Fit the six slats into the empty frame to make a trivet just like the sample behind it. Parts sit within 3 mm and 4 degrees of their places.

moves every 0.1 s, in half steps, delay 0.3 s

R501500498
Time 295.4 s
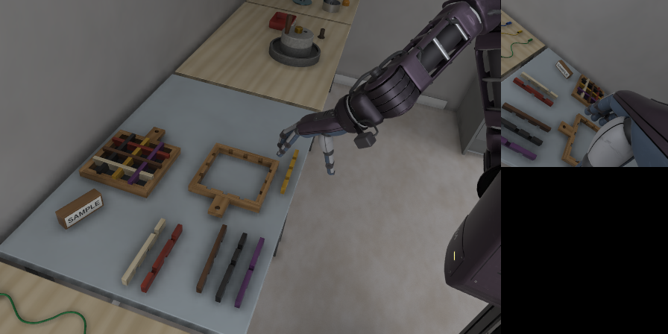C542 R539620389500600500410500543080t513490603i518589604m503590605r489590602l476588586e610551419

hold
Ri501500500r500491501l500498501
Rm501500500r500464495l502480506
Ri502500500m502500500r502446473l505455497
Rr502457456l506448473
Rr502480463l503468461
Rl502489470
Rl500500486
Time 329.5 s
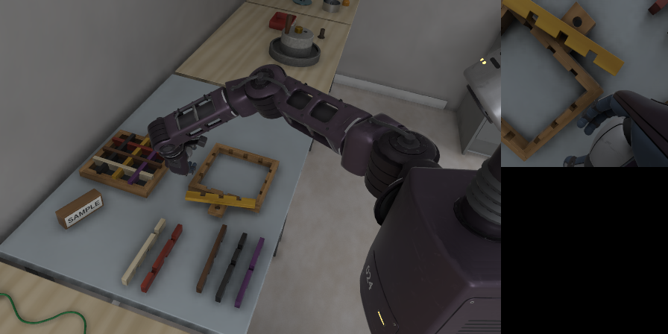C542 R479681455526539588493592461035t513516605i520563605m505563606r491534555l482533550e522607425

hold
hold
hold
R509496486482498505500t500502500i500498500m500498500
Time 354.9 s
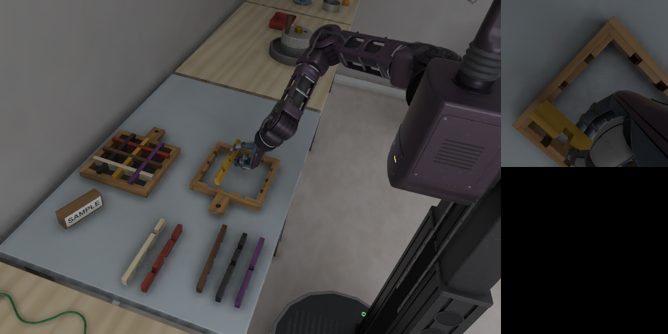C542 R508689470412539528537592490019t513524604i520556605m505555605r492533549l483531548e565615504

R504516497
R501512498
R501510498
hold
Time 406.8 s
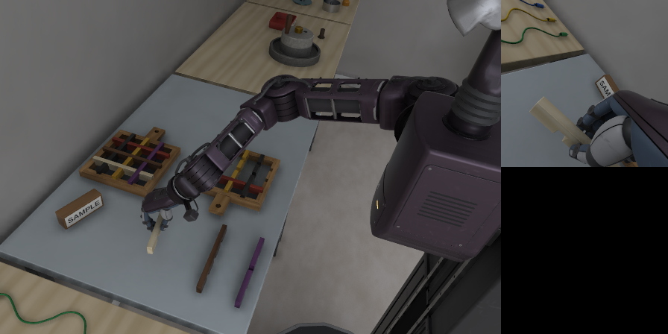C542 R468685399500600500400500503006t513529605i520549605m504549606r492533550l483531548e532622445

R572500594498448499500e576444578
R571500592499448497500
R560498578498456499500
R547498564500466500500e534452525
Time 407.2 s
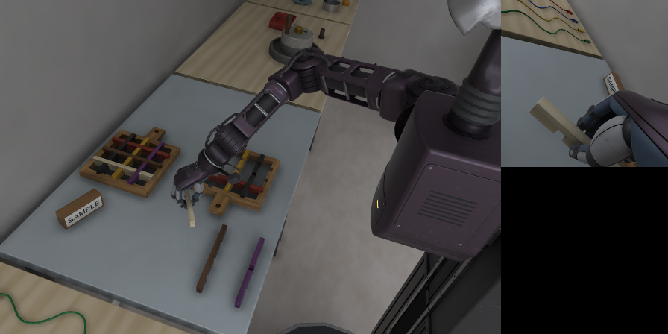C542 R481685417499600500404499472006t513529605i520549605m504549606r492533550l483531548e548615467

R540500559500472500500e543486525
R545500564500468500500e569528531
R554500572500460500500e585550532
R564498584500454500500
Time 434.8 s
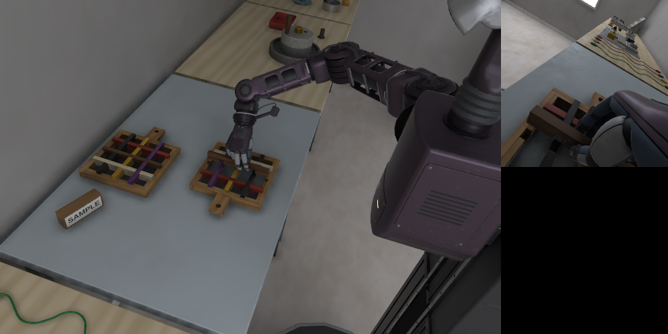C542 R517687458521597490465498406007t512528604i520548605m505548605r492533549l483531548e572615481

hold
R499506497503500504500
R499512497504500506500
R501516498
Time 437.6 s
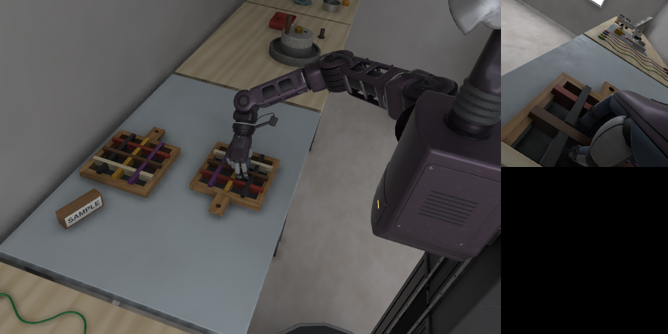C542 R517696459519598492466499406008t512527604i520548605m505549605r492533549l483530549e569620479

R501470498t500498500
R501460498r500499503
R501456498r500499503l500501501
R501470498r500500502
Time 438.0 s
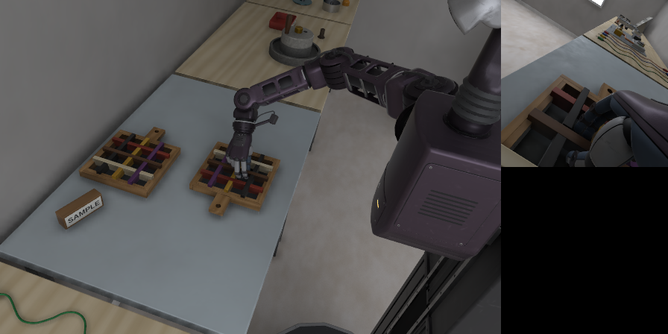C542 R517693459519598492466499406024t512520604i520557605m505557605r492534551l483532549e570618479

hold
Rr500501501
Rr500500501
R500494496t500494500i500506500m500506500
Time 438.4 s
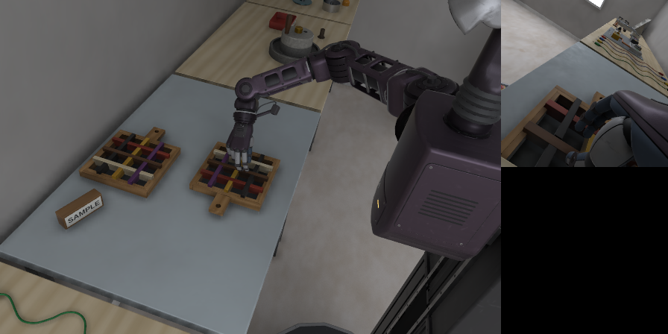C542 R517686459519598492466499406024t512520604i520558605m505558605r492533554l482532550e572614481

R503472495t500482500i500518500m500518500
R505448494i500518500
R516428481
R530418465e544456519
R547440447e556464518
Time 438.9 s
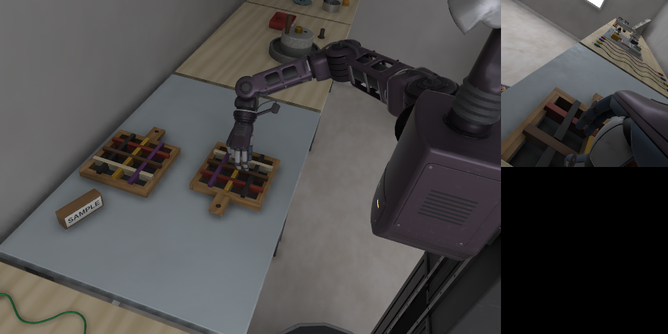C542 R517684458519598492466499406037t512515605i520564606m505565605r492534555l482533550e572613482

R560470435500500500500e556482513
R556490438e547490509
R544496450
R525500470
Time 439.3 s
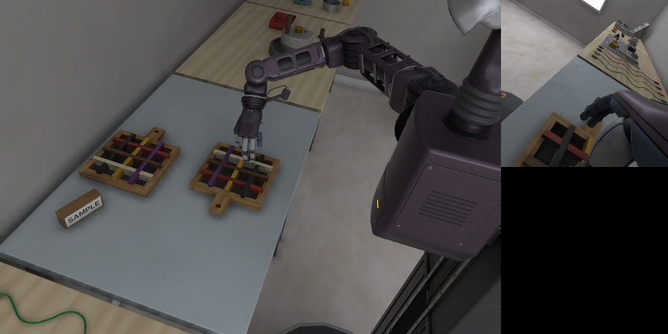C542 R522670452519598493466500406061t512503604i520576605m505576605r492534555l482533550e581605485

hold
hold
hold
hold
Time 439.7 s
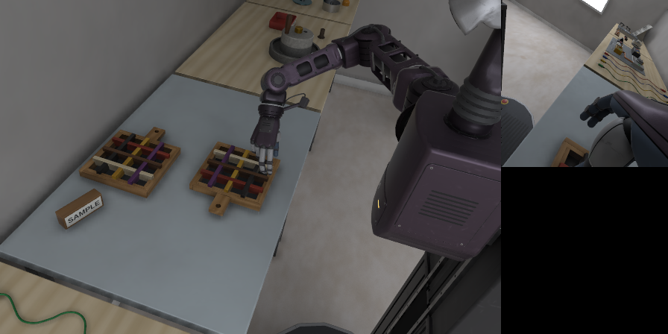C542 R531668442519598493466500406061t512502604i520577605m505576605r492534555l482533550e588604486

hold
hold
hold
hold
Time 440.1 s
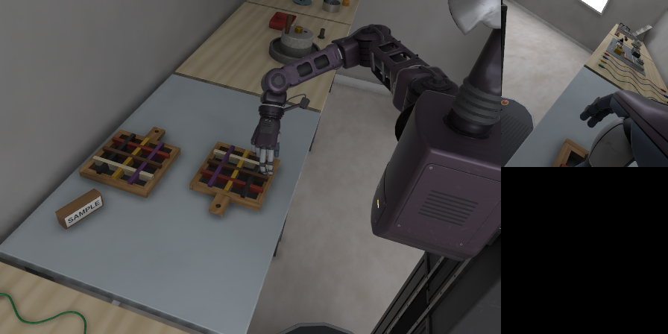C542 R532669442519598493466499406061t512502604i520577605m505576605r492534555l482533550e588604486

hold
hold
hold
hold
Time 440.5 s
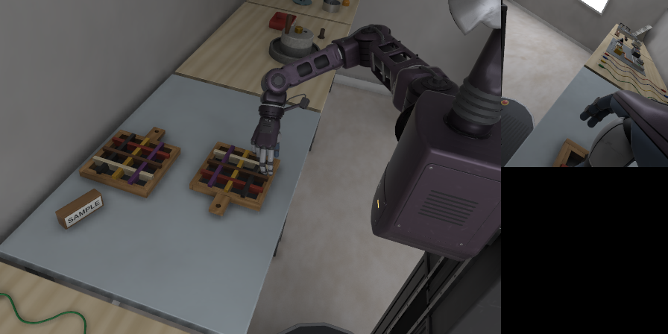C542 R532669442519598493466499406061t512502604i520577605m505576605r492534555l482533550e588604486

hold
hold
hold
hold
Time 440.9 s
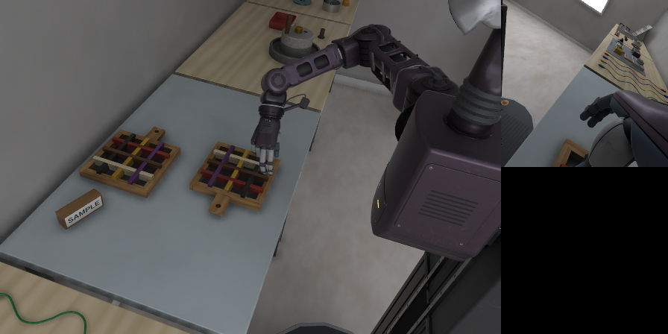C542 R532669442519598493466499406061t512502604i520577605m505576605r492534555l482533550e588604486

done
